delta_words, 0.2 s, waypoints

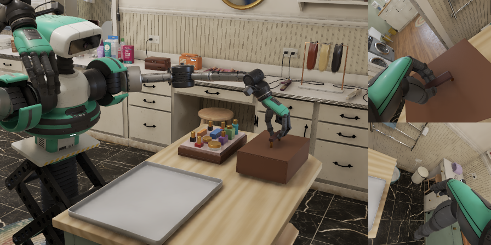R -331 262 1033, 0 100 0, 63 0 -77, 96, tips 15 -12 123, 21 106 124, 4 106 125, -13 107 122, -28 104 102. L 342 557 1510, 0 100 0, -88 0 48, 12, tips 15 -34 124, 24 -61 125, 8 -61 125, -10 -41 58, -21 -40 53. Base. Camera 691, 0 32 95, 100 -1 0

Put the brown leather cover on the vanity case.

R left 2 tipaway 0 L left 11 up 40 away 8 tipaway 0 close 12t504469486i497515494m498516492r500499498l500499498 B500500500
